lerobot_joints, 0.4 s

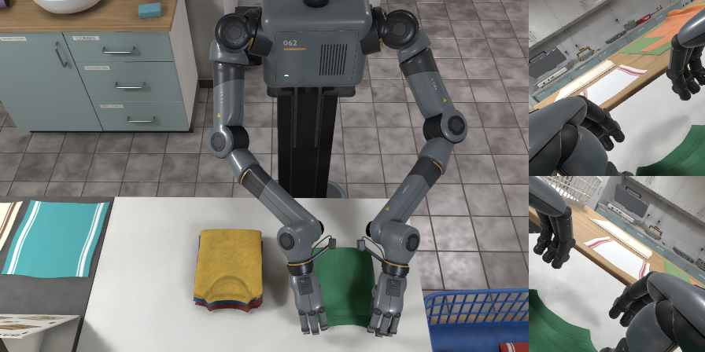R joints 40 12 -44 64 6 -45 52, 722 -8 47, 19 15 -97, 97 10 21, 37, tips 17 20 123, 26 73 125, 6 73 124, -15 73 121. L joints 41 36 -54 74 23 -36 54, 729 132 51, 19 -16 -97, -97 11 -21, 37, tips 17 -20 124, 26 -74 125, 6 -73 124, -15 -73 121. Torso joints 768. Base. Camera 1210 -100 1284, -60 -3 -80, -1 100 -3
{"right_j1.pos": 40.2, "right_j2.pos": 12.3, "right_j3.pos": -43.8, "right_j4.pos": 64.4, "right_j5.pos": 5.5, "right_j6.pos": -44.5, "right_j7.pos": 52.2, "right_grip.pos": 38, "right_thumb_x.pos": 17.0, "right_thumb_y.pos": 20.0, "right_thumb_z.pos": 123.5, "right_index_x.pos": 25.9, "right_index_y.pos": 73.3, "right_index_z.pos": 124.9, "right_middle_x.pos": 5.6, "right_middle_y.pos": 73.4, "right_middle_z.pos": 124.2, "right_ring_x.pos": -14.9, "right_ring_y.pos": 73.2, "right_ring_z.pos": 120.9, "left_j1.pos": 41.3, "left_j2.pos": 35.5, "left_j3.pos": -53.7, "left_j4.pos": 74.2, "left_j5.pos": 22.8, "left_j6.pos": -36.1, "left_j7.pos": 53.7, "left_grip.pos": 39, "left_thumb_x.pos": 17.1, "left_thumb_y.pos": -19.9, "left_thumb_z.pos": 123.6, "left_index_x.pos": 26.0, "left_index_y.pos": -73.5, "left_index_z.pos": 124.6, "left_middle_x.pos": 5.6, "left_middle_y.pos": -73.5, "left_middle_z.pos": 124.4, "left_ring_x.pos": -14.9, "left_ring_y.pos": -73.0, "left_ring_z.pos": 121.1, "t1.pos": 768.1, "forward.pos": 0.0, "left.pos": 0.0, "turn_left.pos": 0.0}

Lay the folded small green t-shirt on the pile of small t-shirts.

{"right_j1.pos": 41.0, "right_j2.pos": 12.9, "right_j3.pos": -42.8, "right_j4.pos": 66.1, "right_j5.pos": 5.8, "right_j6.pos": -45.6, "right_j7.pos": 51.9, "right_grip.pos": 38, "right_thumb_x.pos": 16.9, "right_thumb_y.pos": 20.4, "right_thumb_z.pos": 123.4, "right_index_x.pos": 25.8, "right_index_y.pos": 74.1, "right_index_z.pos": 124.8, "right_middle_x.pos": 5.6, "right_middle_y.pos": 74.2, "right_middle_z.pos": 123.8, "right_ring_x.pos": -15.4, "right_ring_y.pos": 73.2, "right_ring_z.pos": 120.5, "left_j1.pos": 42.0, "left_j2.pos": 36.3, "left_j3.pos": -52.7, "left_j4.pos": 75.8, "left_j5.pos": 22.8, "left_j6.pos": -37.2, "left_j7.pos": 53.8, "left_grip.pos": 39, "left_thumb_x.pos": 17.0, "left_thumb_y.pos": -20.0, "left_thumb_z.pos": 123.6, "left_index_x.pos": 25.9, "left_index_y.pos": -73.9, "left_index_z.pos": 124.7, "left_middle_x.pos": 5.6, "left_middle_y.pos": -74.2, "left_middle_z.pos": 124.2, "left_ring_x.pos": -15.0, "left_ring_y.pos": -72.5, "left_ring_z.pos": 121.0, "t1.pos": 768.1, "forward.pos": 0.0, "left.pos": 0.0, "turn_left.pos": 0.0}
